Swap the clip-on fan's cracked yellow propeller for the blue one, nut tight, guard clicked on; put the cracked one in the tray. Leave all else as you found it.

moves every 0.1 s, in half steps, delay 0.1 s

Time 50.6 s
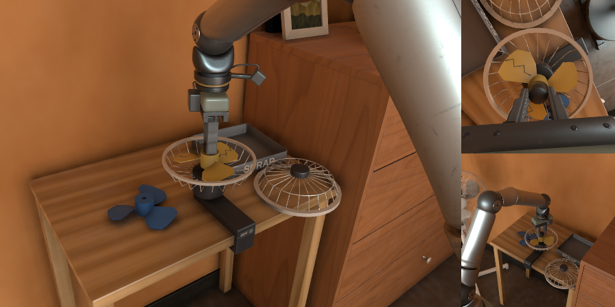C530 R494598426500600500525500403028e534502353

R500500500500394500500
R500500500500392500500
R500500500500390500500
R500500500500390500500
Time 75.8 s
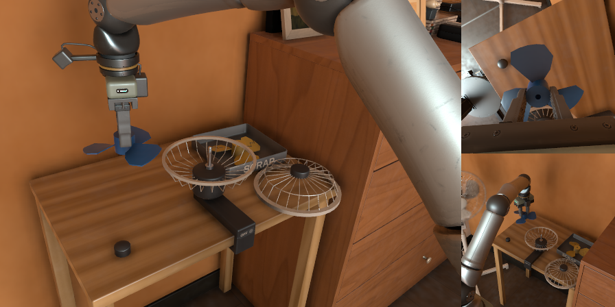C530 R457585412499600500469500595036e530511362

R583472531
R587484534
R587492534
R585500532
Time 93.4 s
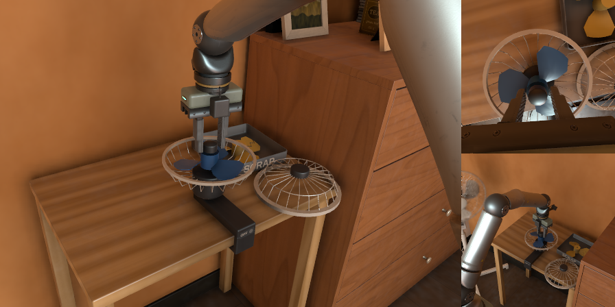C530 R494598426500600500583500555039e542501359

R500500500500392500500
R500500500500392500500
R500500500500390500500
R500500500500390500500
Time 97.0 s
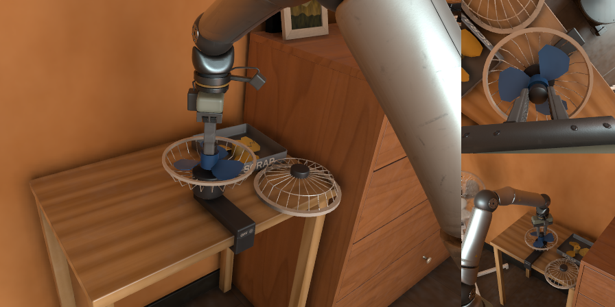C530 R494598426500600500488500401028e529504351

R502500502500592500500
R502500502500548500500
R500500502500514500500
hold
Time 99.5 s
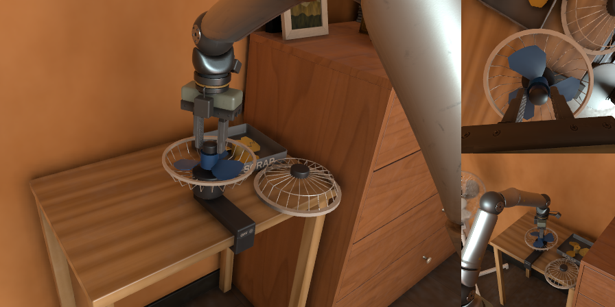C530 R494598426500600500596500471038e537502355

R500500500500392500500
R500500500500392500500
R500500500500390500500
R500500500500390498500
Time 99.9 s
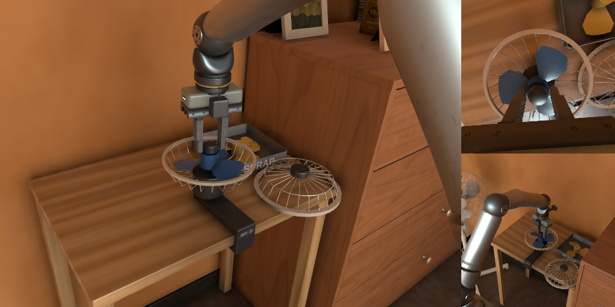C530 R494598426500600501586500552038e542501359

R500500500500392498500
R500500500500392500500
R502500500500392500500
R500500500500390500500
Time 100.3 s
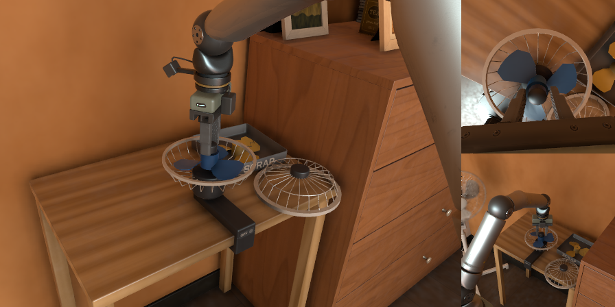C530 R494598426500600500519500598038e546502362

R500500500500390500500
R500500500500392500500
R500500500500402500500
R500500500500442500500
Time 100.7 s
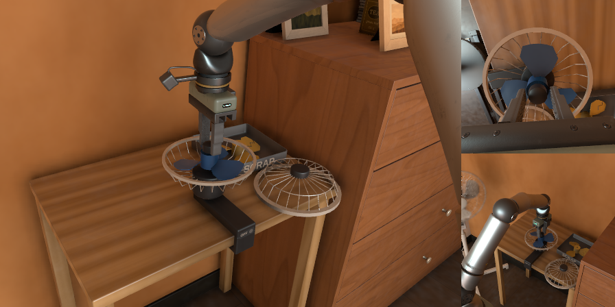C530 R494598426500600500440500580038e551503366

R500500500500482500500
hold
R500500500500500500462
hold
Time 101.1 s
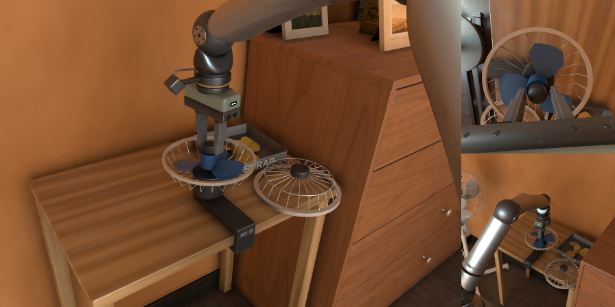C530 R494598426500600500428500569038e553503367

hold
hold
R498500500500512500500
R498500500500552500500
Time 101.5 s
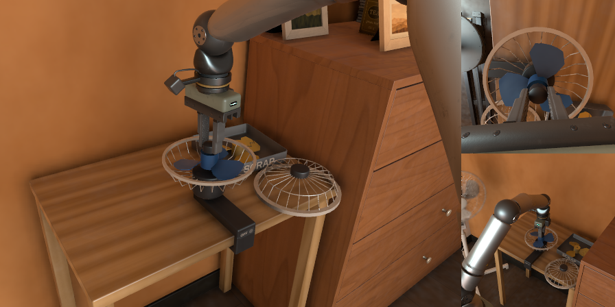C530 R495598426500600500429500570029e553503367

R498500500500590500500
R498500500500606500500
R498500502500610500500
R498500502500612500500
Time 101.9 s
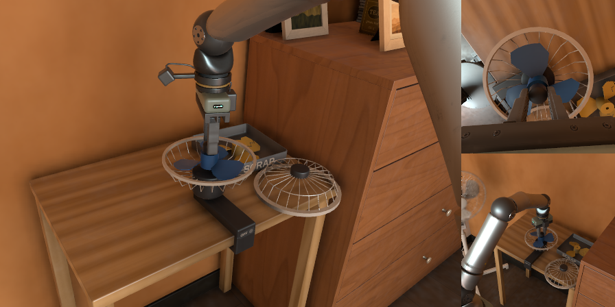C530 R495598426500600500487500599029e549502364

R498500502500612500500
R498502502500610500500
R498502502500610500500
R498502502500610500500
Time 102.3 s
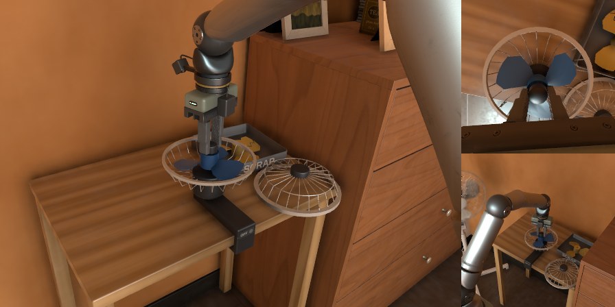C530 R495598426500600500565500576029e544502361

R499502504500612500500
R499502504500612500500
R499502504502612500500
R499502504502610500500
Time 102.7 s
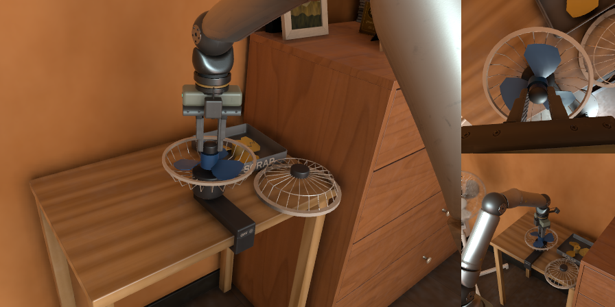C530 R494598426500600499600500502029e539502357

R501502504502610500500
R501502504502612500500
R501502504502612500500
R501502504502610500500
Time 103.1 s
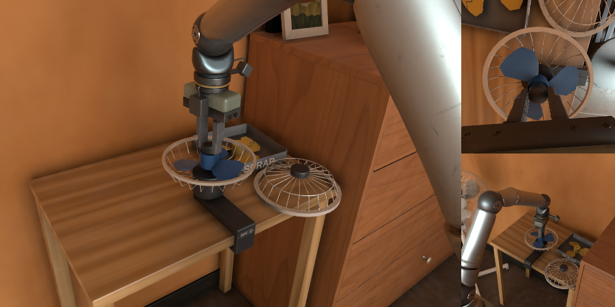C530 R494598426500600500569500427029e534502354

R503502503500610500500
R503502503500612500500
R503502503500612498500
R502502502500610498500
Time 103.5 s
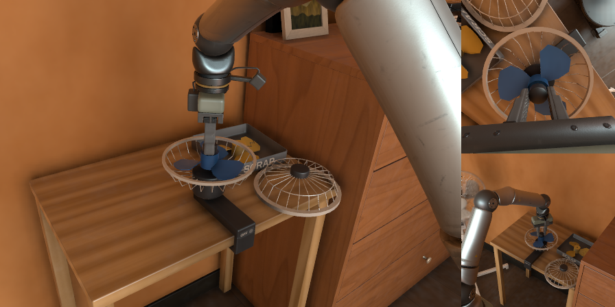C530 R494598426499600500492500400029e529504350

R502502502500600498500
R502502502500560498500
R502500502500520500500
hold
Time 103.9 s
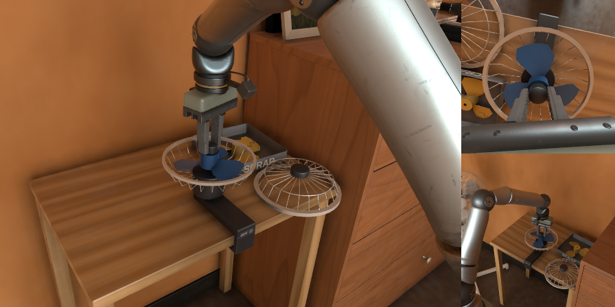C530 R494598426500600500439500421029e524505348

hold
R502500502500500500510
hold
hold
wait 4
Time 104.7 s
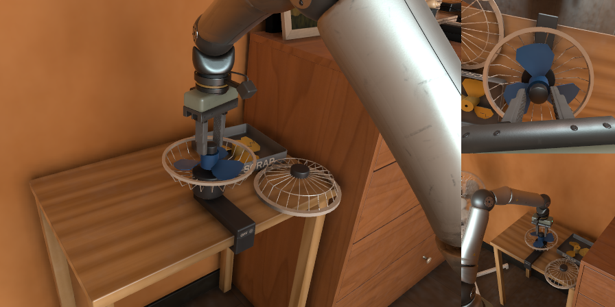C530 R494598426500600500438500421039e524505348

hold
R500500498500490500500
R500500498500450500500
R500500500500414500500
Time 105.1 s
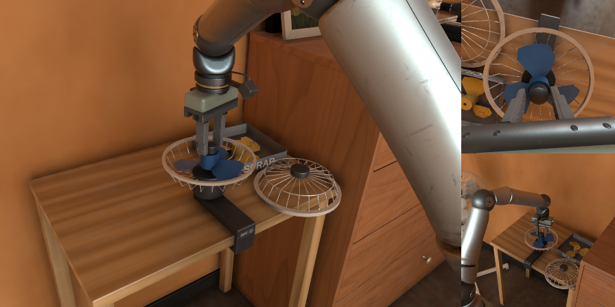C530 R494598426500600500445500416039e525505348

R500500502500400500500
R500500500500396500500
R500500500500396500500
R500500500500396500500
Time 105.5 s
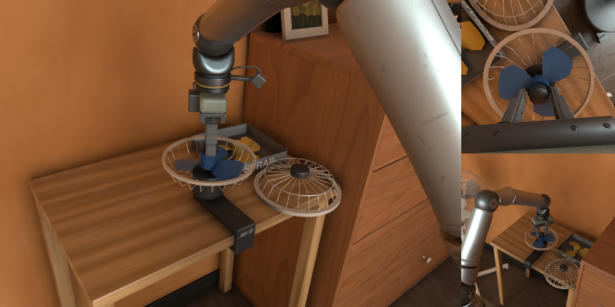C530 R494598426500600500519500402039e530504351

R500500500500396500500
R500500500500396500500
R500500500500396500500
R500500500500396500500
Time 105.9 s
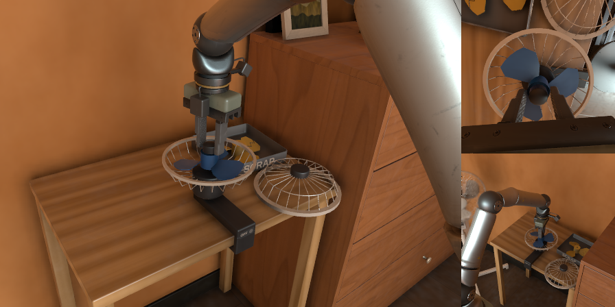C530 R494598426500600500584500445039e535502354

R500500500500396500500
R500500500500396500500
R500500500500398500500
R500500500500398500500
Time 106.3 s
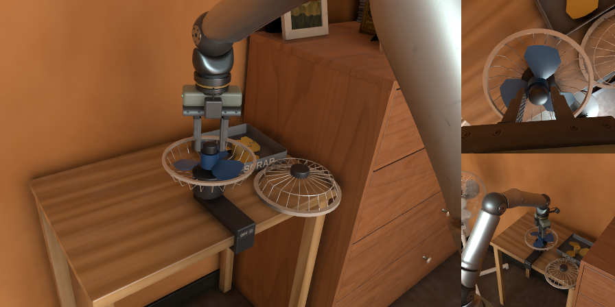C530 R494598426500600500598500522039e539502357

R500500500500396500500
R500500500500396500500
R500500500500396500500
R500500500500396500500
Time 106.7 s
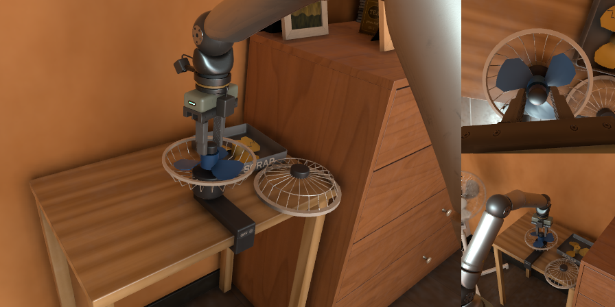C530 R494598426500600500552500585039e544502360

R500500500500396500500
R500500500500398500500
R500500502500396500500
R500500500500406500500
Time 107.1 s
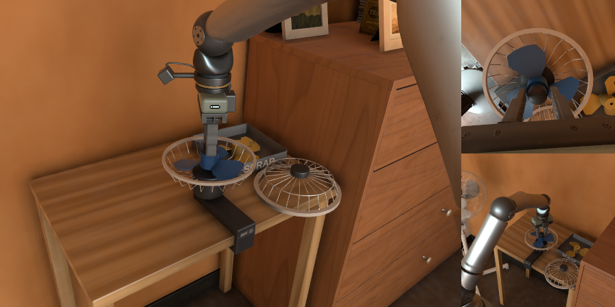C530 R494598426500600500475500597039e549502364

R500502500500446500500
R500502500500482500500
R500500500
R500500500500502500461
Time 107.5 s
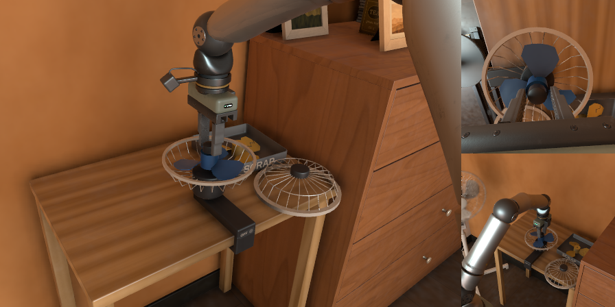C530 R494598426500600500443500582039e551503366

hold
hold
hold
R498500502500510500500
R498500502500550500500
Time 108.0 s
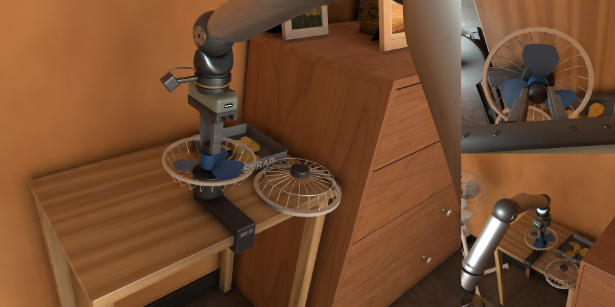C530 R495598426500600500444500583028e551503366

R498500502500590500500
R498500502500606500500
R498500502500608500500
R498500502500608500500
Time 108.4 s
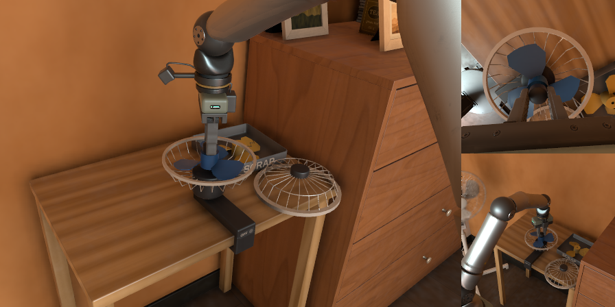C530 R495598426500600500497500600028e548502363

R498500502500610500500
R498500502500610500500
R498500502500608500500
R499500504500610500500
